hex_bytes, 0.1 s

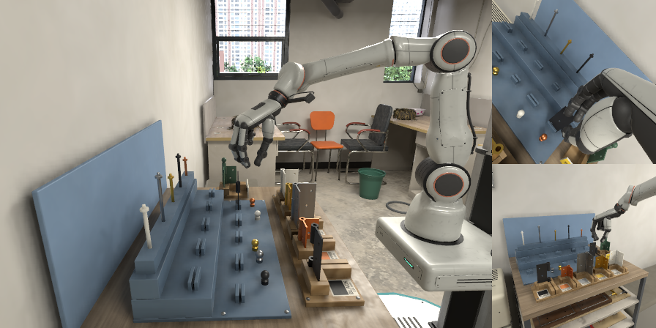R 18 248 865, -8 100 -3, -91 -9 -40, 18, tips 21 47 176, 33 87 178, 9 87 178, -14 57 94, -31 55 84. Base. Camera 359, 0 29 96, 100 0 0

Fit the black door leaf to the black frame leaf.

7FF87C81480A7EA8EADD5800800800800800800800800800800800800800800800800800800
